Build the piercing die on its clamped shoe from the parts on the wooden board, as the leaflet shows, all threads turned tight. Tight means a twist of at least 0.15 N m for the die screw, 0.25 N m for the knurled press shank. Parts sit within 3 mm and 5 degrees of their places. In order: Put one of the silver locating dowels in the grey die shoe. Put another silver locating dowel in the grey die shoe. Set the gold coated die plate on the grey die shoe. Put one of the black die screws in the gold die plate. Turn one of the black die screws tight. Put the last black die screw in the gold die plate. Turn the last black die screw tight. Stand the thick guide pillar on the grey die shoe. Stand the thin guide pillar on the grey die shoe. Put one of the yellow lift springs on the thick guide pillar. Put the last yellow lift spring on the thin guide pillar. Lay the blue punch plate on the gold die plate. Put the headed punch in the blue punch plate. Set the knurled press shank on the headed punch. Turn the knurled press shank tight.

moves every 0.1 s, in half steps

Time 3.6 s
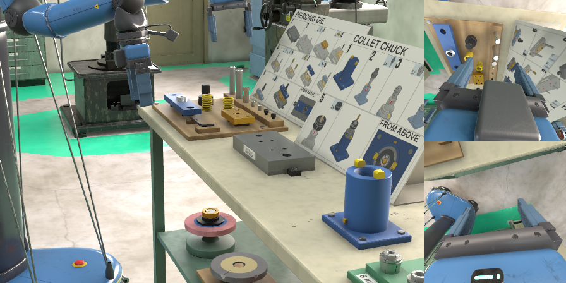C517 R458593639511599494530491405094e384549682 L512573753511599493597490523094e435544785

hold
R500494500 L500494500
R500482500e500484500 L500482500e500484500
R500474500e500470500 L500474500e499472502
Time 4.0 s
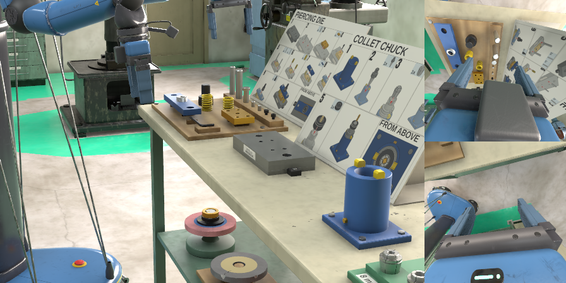C517 R458590639511599494530491405094e384547682 L512571753512599493597490523094e436543785

R497476501e499472502 L499476502e497472501
R497488501 L497488501
hold
hold
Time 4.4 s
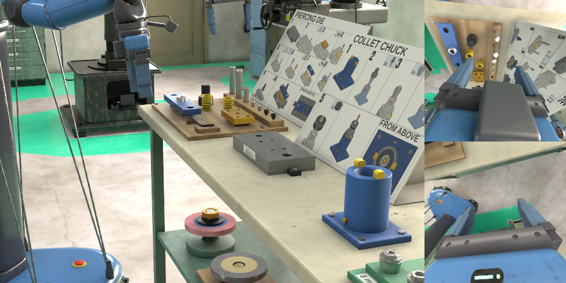C517 R458588639511599494530491405094e384544682 L511569753511599493597490523094e435540785

hold
hold
hold
B502497500
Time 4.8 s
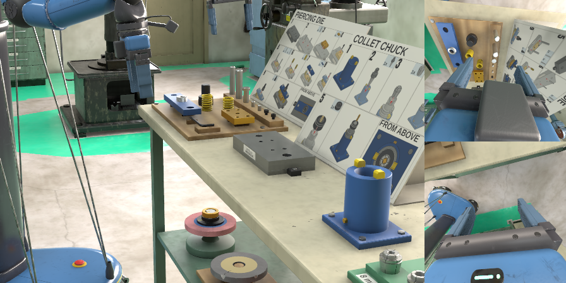C517 R458588639511599494530491405094e384544682 L512569753511599493597490523094e436540785

B505492500
B509487500
B512481500
B516475500
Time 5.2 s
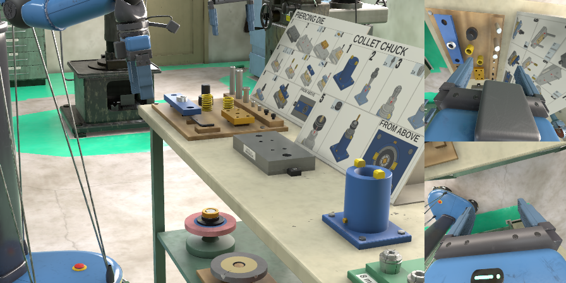C517 R459587631511599494530491405094e385544676 L513568746511599492597491523094e437540778

B519470501
B523466501
B525461500
L500500500 B527457500
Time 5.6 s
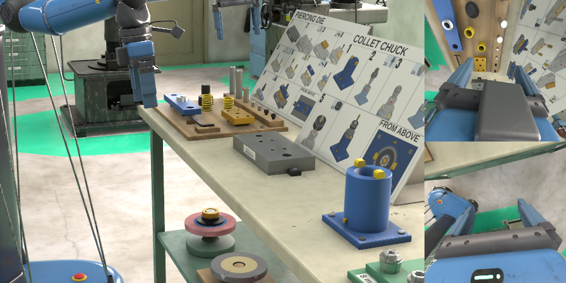C517 R463587612511599494530491405094e388544658 L516568727511599493597491523094e440540761

B529455501
B531453501
B532450500
B533448500
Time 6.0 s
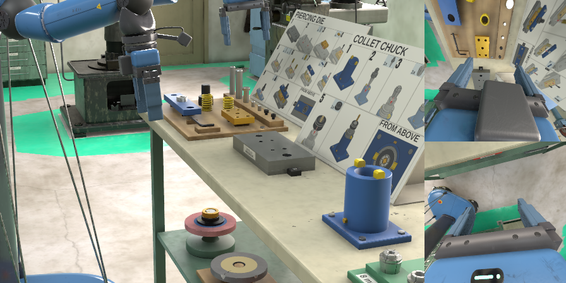C517 R468588587511599494530491405094e393544634 L521569702511599493597491523094e444540736

B534448501
B534449501
B533450500
B532451500
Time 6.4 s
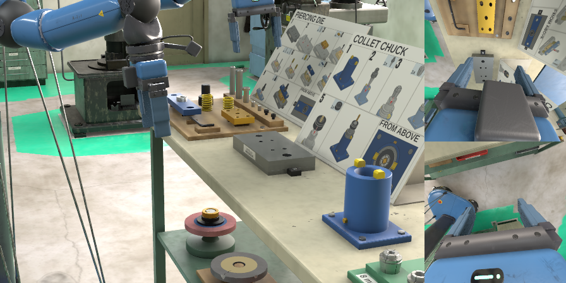C517 R473588560511599495530491405094e398544607 L526569675511599493597490523094e449540710

B530453501
R499498502 B528456501
B526459500
B524463500
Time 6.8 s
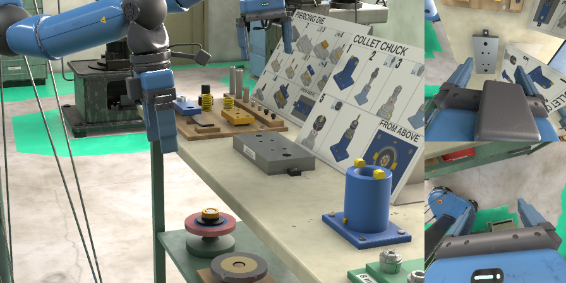C517 R477588538511599495530491405094e402544584 L530569653511599493597490523094e453540686

B522467500
B518472501
B515477501
B511483500
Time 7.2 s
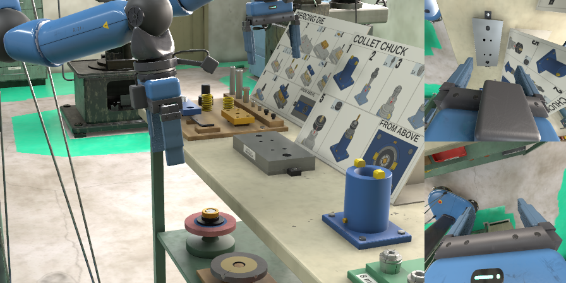C517 R480588524511599495530492405094e405544569 L533569639511599493597490524094e456540672

B508488500
B504494500
hold
hold
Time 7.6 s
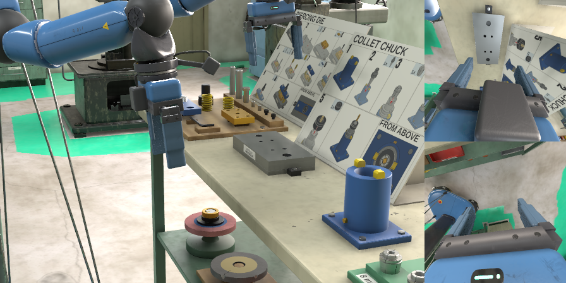C517 R480588522511599495530491405094e406544565 L533569636511599493597490524094e457540668

hold
hold
hold
L499500502500502500460
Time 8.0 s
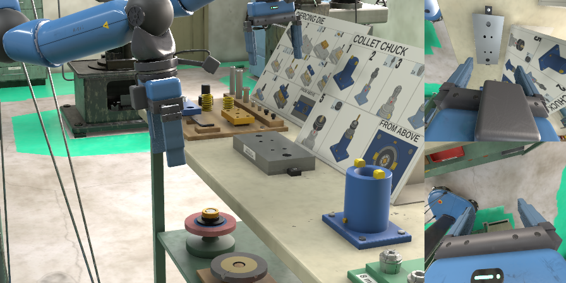C517 R480588522511599494530491405094e406544565 L533569637512599493597490523094e457540668

L499508521504512498460
L496516543508526498460
L494526568512540496500
L494532587515550495460
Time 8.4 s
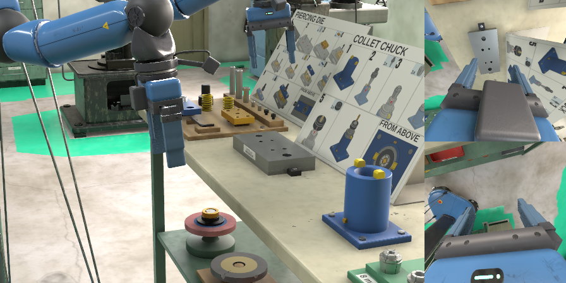C517 R480588522511599495530491405094e406544565 L532573648513599497599487499068e454542671

L494536594516556494460
L493536596516558494467
L494536594518558495500
L494536594519558493500
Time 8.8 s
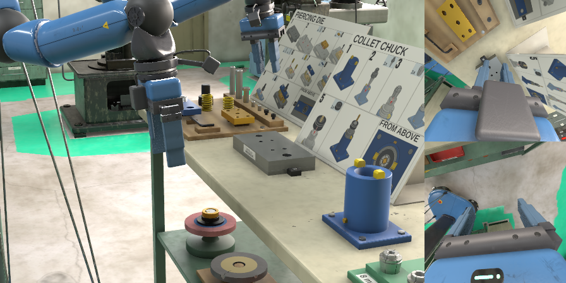C517 R480588522511599495530491405094e406544565 L532581669517598503588486455028e447546679

L493536596519560493500
L493538596518560495500
L494538594518558495500
L495536592519556493500
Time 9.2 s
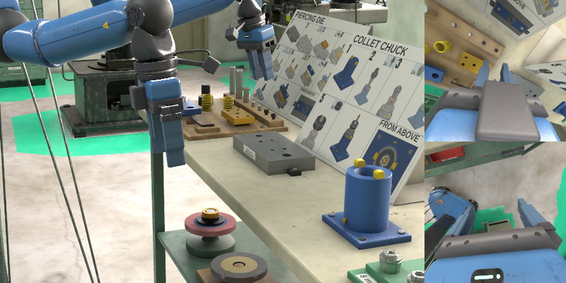C517 R480588522511599495530491405094e406544565 L530590690524597506559491420028e439549685

L494536587516554494500
L495534578515550495500
L497532564515540495500
L497528548510530495500
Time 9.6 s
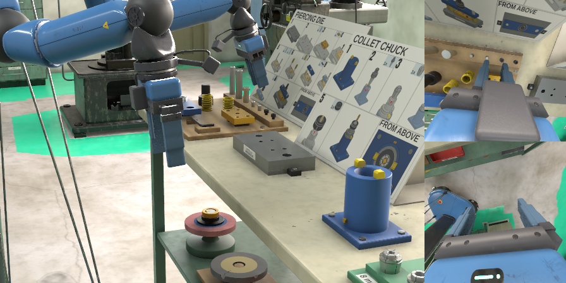C517 R480588522511599494530491405094e406544565 L530597706530595507528498404028e434550688

L498522529507520497500
L499516516503510499500
L500508507503504499500
hold
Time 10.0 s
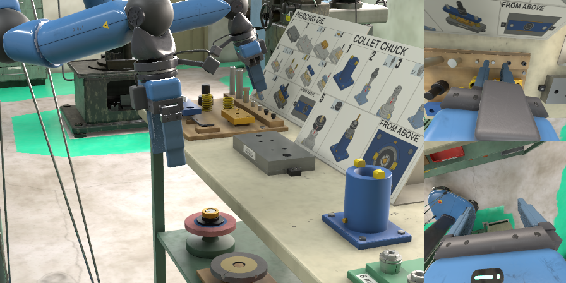C517 R480588522511599494530491405094e406544565 L530600710531595507521500402028e433550689

L499500497500500500500
hold
hold
hold
L501518503
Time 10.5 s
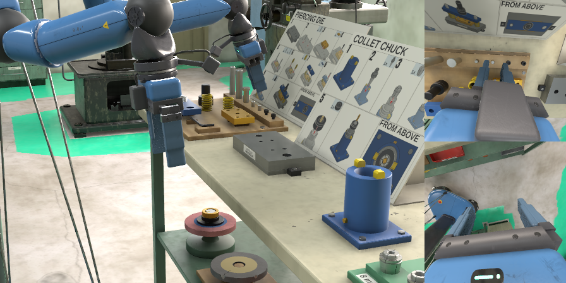C517 R480588522511599494530491405094e406544565 L530601710532595507521500402028e433550689

L502538504
L504548505
L504546505
L501536503
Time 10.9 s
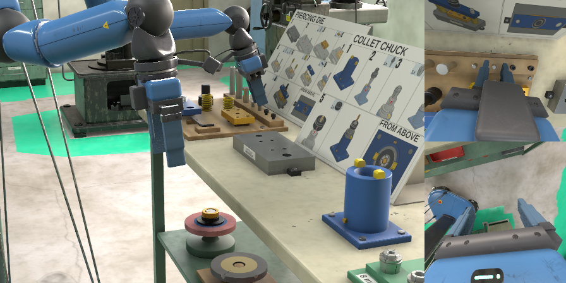C517 R480588522511599494530491405094e406544565 L530611711531595507521500402028e434550689

L500524500
L500510500
hold
hold
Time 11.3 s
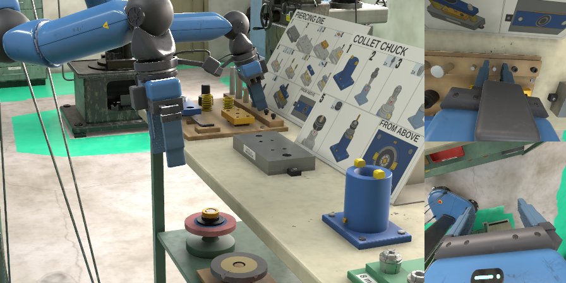C517 R480588522511599494530491405094e406544565 L530613711531595507521500402028e434550689

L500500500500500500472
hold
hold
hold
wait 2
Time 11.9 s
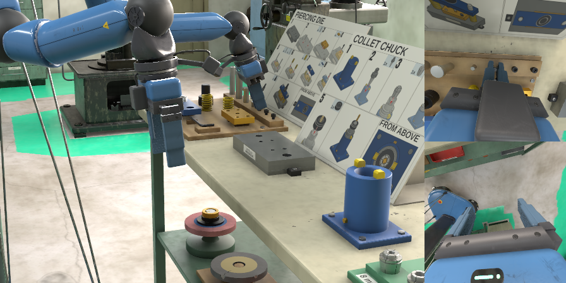C517 R480588522511599494530491405094e406544565 L530613711531595507521500402009e434550689

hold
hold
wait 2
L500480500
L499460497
